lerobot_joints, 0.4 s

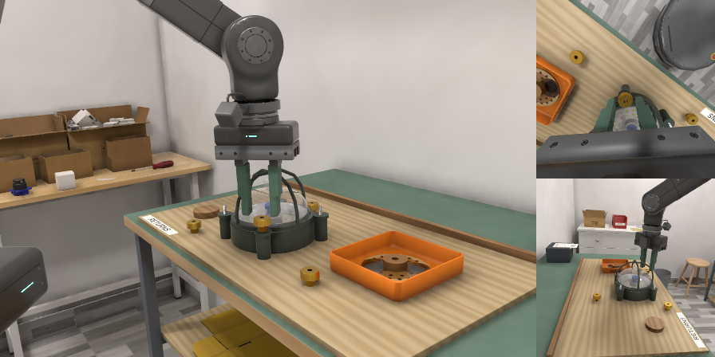R joints -16 37 89 0 53 117, 542 67 88, 0 0 -100, -98 19 0, 31. Torso joints 413. Camera 616 -608 298, -9 97 -24, 100 8 -5
{"j1.pos": -15.6, "j2.pos": 37.3, "j3.pos": 89.3, "j4.pos": 0.0, "j5.pos": 53.2, "j6.pos": 116.6, "grip.pos": 29, "t1.pos": 413.5}

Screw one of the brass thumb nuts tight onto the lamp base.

{"j1.pos": -15.4, "j2.pos": 37.1, "j3.pos": 89.0, "j4.pos": 0.2, "j5.pos": 53.8, "j6.pos": 61.8, "grip.pos": 29, "t1.pos": 413.5}
